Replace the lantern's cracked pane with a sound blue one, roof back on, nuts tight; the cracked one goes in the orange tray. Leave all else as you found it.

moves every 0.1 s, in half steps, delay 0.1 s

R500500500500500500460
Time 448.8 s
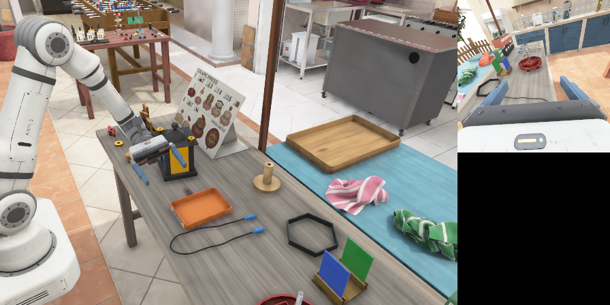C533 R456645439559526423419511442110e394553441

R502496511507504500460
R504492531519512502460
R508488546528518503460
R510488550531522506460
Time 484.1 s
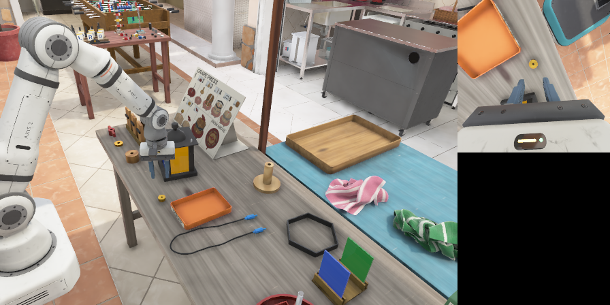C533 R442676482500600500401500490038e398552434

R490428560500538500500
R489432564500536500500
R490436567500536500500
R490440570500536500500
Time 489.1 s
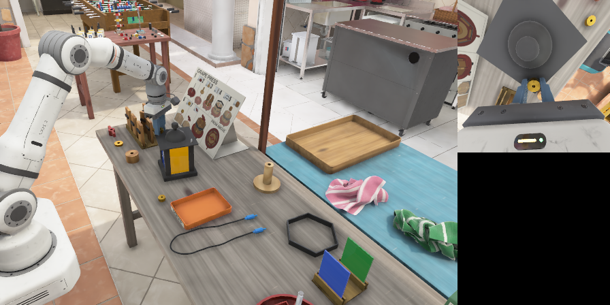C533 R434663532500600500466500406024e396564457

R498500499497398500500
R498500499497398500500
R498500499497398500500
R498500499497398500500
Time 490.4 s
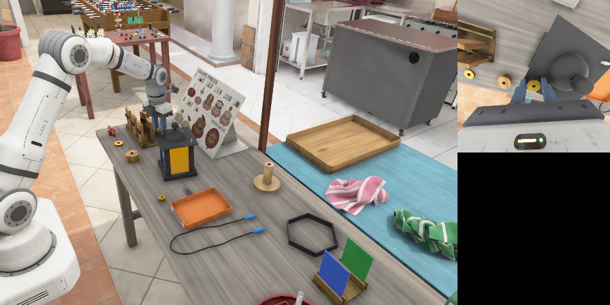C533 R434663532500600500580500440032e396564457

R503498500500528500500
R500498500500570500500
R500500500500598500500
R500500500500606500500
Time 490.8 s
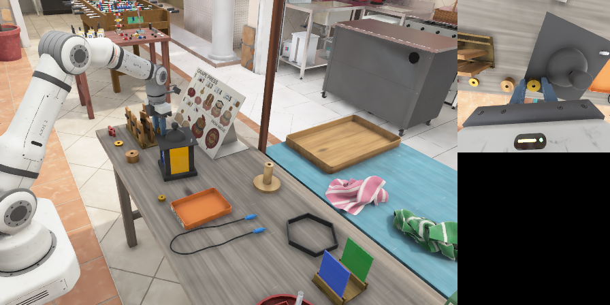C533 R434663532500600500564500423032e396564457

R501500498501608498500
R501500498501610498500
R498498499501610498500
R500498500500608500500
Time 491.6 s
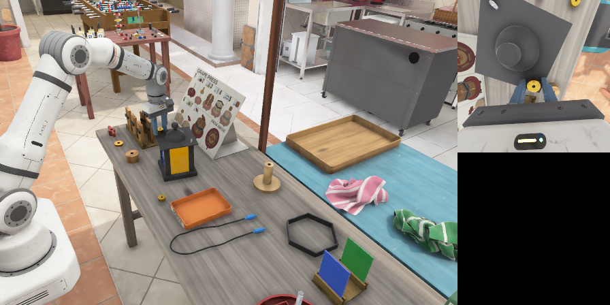C533 R434663532500600500424500435032e396565457

R500500500500610500500
R500500500502610501500
R500500500503608500500
R500498500501608498500
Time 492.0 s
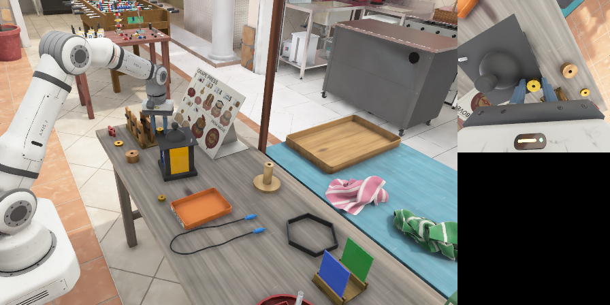C533 R434663532500600500400500509032e396565457

R500498500500608500500
R500500500500608500500
R500500500500608500500
R498500499501608498500
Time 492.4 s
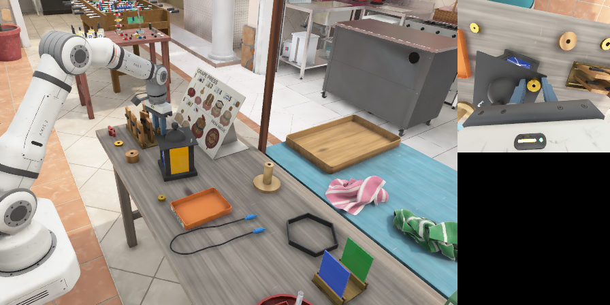C533 R434663532500600500435500576032e396565457

R500500500501610498500
R500500500501610498500
R500500500500608500500
R500500500502608501500
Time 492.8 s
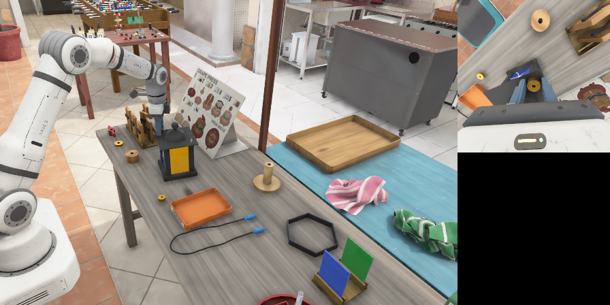C533 R434663532500600500509500600032e396565457

R500498500503608500500
R500498500501608498500
R498498499501608498500
R500500500500608500500
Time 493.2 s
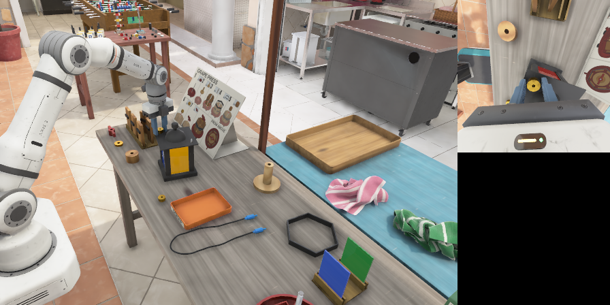C533 R434663532500600500576500565032e396565457

R500500500500582500500
R500500500500540500500
hold
hold
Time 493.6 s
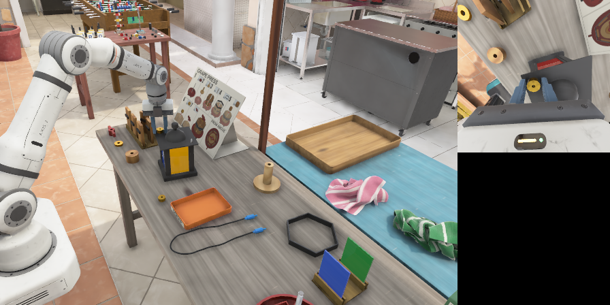C533 R434663532500600500599500514032e396565457

R500500500500500500468
hold
hold
hold
hold
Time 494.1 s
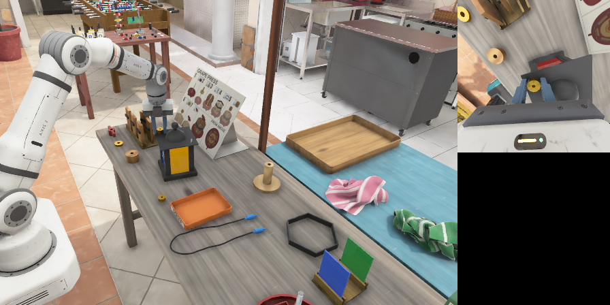C533 R434663532500600500599500513025e396565457

hold
hold
R500498500500472500500
R500498500500430500500
R500498500500402500500
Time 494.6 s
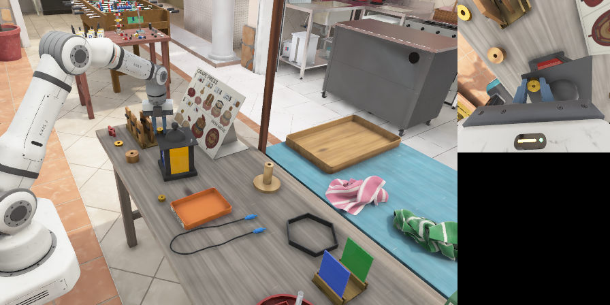C533 R434663532500600500598500520024e396565457

R500498500500392500500
R500498500499390502500
R500498500499392502500
R500498500497392500500
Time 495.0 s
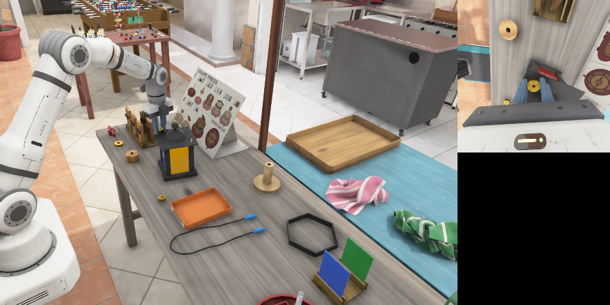C533 R434663532500600500558500581024e396564457

R500498500497392500500
R500498500497392500500
R500498500499392502500
R500498500497390500500
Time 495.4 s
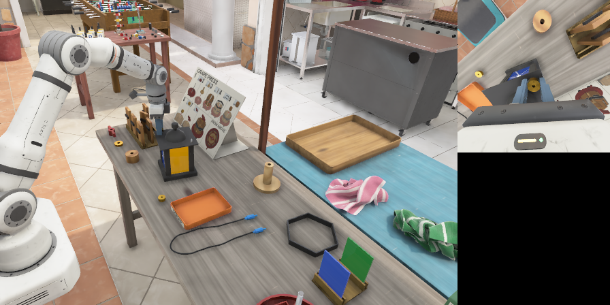C533 R434663532500600500485500599024e396564457

R500498500497390500500
R500498500497392500500
R500498500497392500500
R500498500497392500500
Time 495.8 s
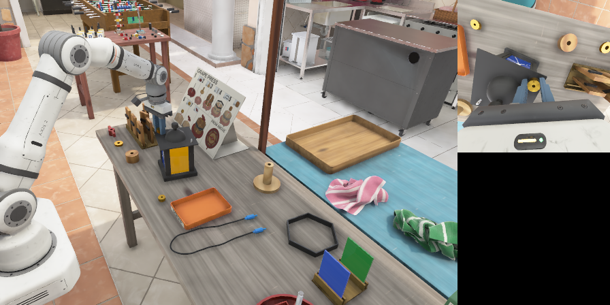C533 R434663532500600500419500559024e396564457

R500498500498390499500
R500498500500390500500
R500498500500392500500
R500498500497392500500
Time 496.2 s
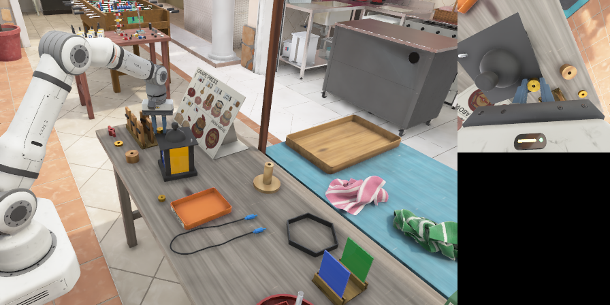C533 R434663532500600500401500484024e396564457

R500498500497392500500
R500498500499392502500
R500498500499392502500
R500498500499390502500
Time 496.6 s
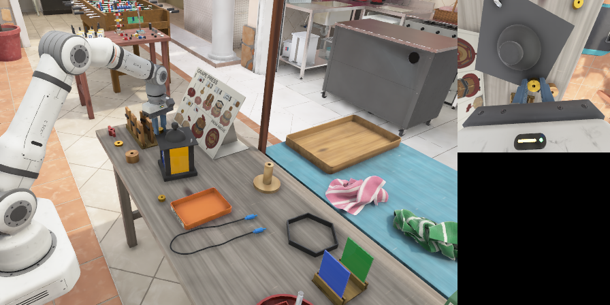C533 R434663532500600500441500419024e396565457

R500498500499390502500
R500498500499392502500
R500498500497392500500
R500498500497392500500
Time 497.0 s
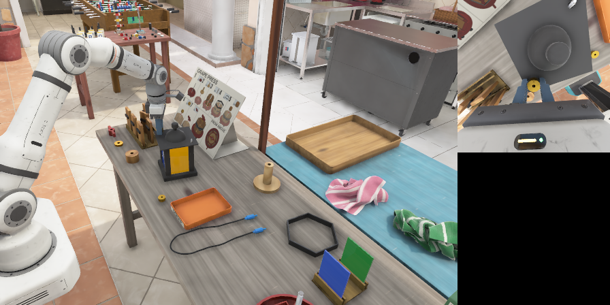C533 R434663532500600501516501401024e396564457

R500498500497392500500
R500498500498418499500
R500498500500460500500
hold
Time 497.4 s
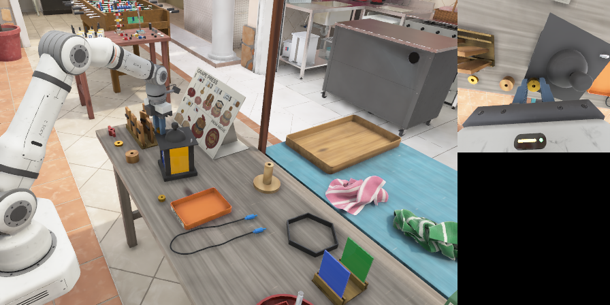C533 R434662532500600500577500436024e396564457

hold
R500500500500500500510
R500500500500500500508
hold
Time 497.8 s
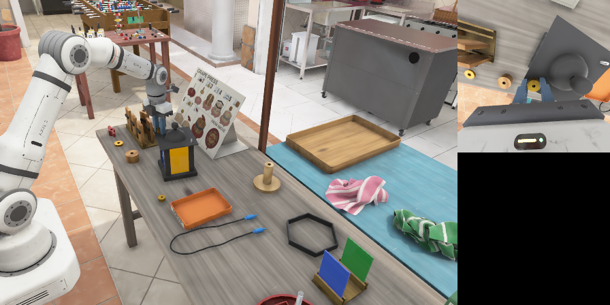C533 R434662532500600501580500439025e396564457

hold
hold
R500498497500528500500
R500498497500570500500
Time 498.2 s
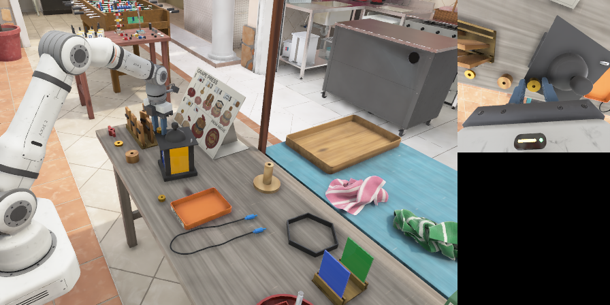C533 R434663532500600501578500438034e396564457

R500500500500598500500
R500500500500608500500
R500500500500608500500
R500498500501608498500
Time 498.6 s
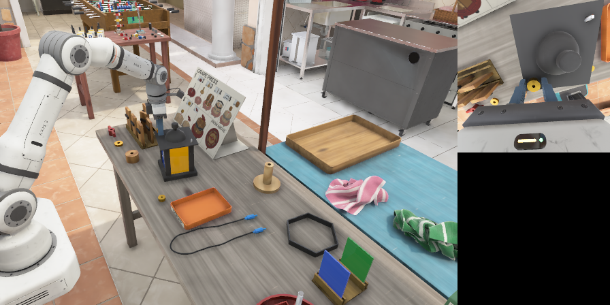C533 R434662532500600500520500402032e396564457

R500500500501608498500
R500500500500608500500
R500500500500610500500
R500500500500610500500
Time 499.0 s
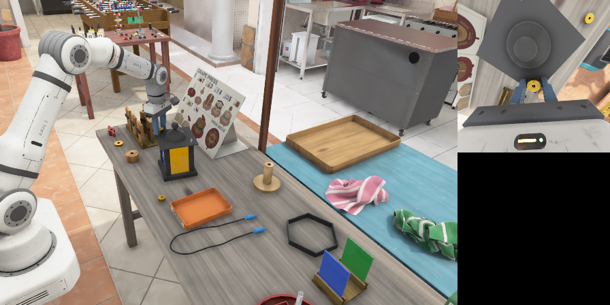C533 R434662532500600500446500416032e396564457

R498500499501608498500
R498498499501608498500
R500498500500608500500
R500500500500608500500
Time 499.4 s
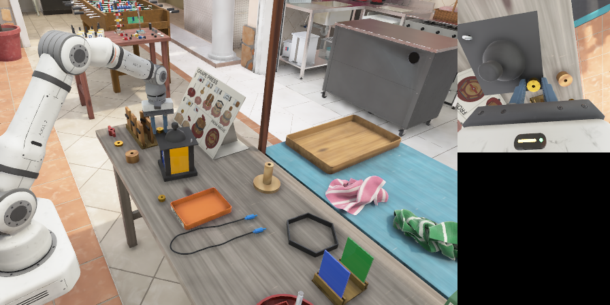C533 R434662532500600500402500480032e396564457

R500500500500608500500
R500500500501608498500
R500498500501610498500
R500500500501610498500
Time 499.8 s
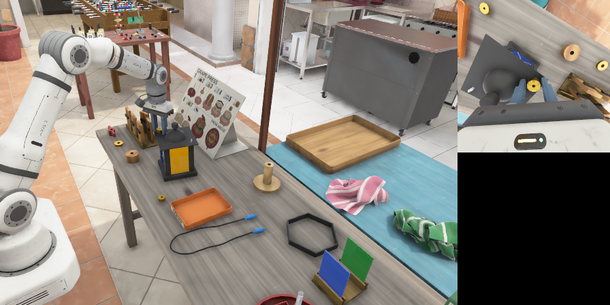C533 R434662532500600500416500555032e396565457

R500500500502608501500
R498500499502608501500
R500500500500608500500
R500498500501608498500
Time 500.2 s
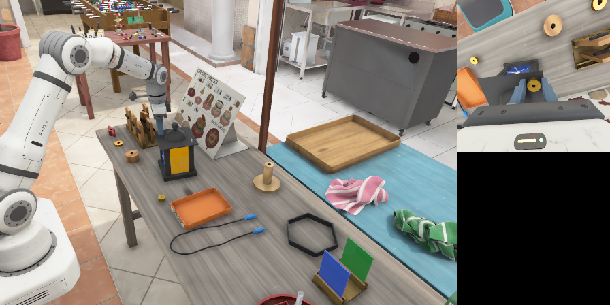C533 R434662532500600500480500598032e396565457

R500500500501608498500
R498498499501610498500
R500500500500610500500
R500500500500608500500
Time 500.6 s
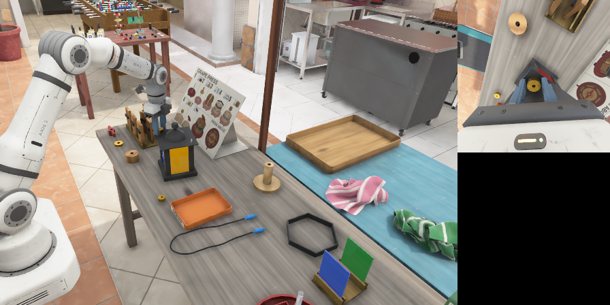C533 R434662532500600500555500583032e396564457

R501500498501608498500
R500498500501608498500
R500498500501582498500
R500500500500540500500
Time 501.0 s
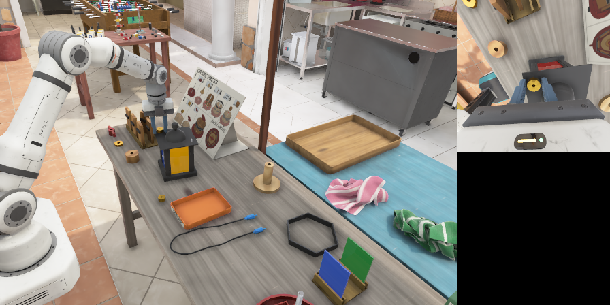C533 R434662532500600500598500522032e396564457

hold
hold
R500500500500498500468
hold
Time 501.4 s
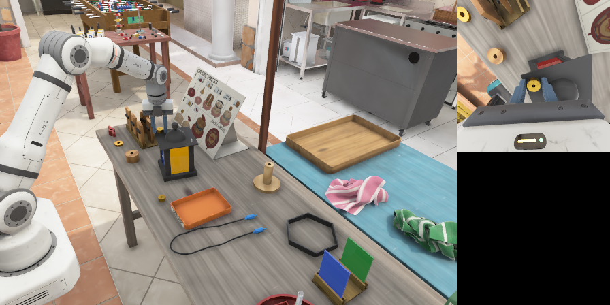C533 R434662532500600500599500513032e396565457

hold
hold
hold
R500498500500472500500
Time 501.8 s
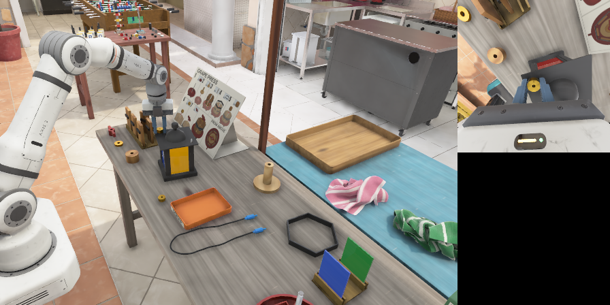C533 R434662532500600500599500513024e396565457

R500498500500430500500
R500498500500402500500
R500498500500394500500
R500498500499392502500
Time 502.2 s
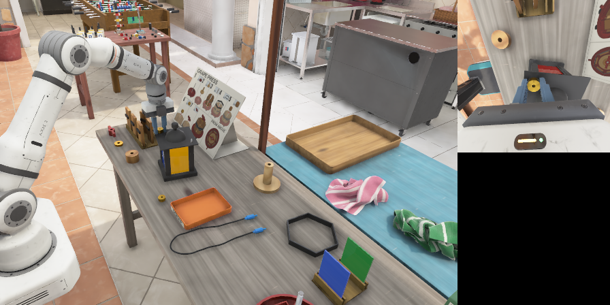C533 R434662532500600500580500560024e396564457

R500498500499390502500
R500498500499390502500
R500498500499392502500
R500498500497392500500
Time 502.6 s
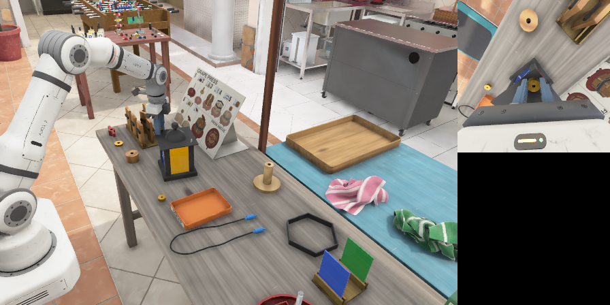C533 R434662532500600501514499599024e396564457

R500498500497392500500
R500498500497390500500
R500498500497390500500
R500498500497392500500
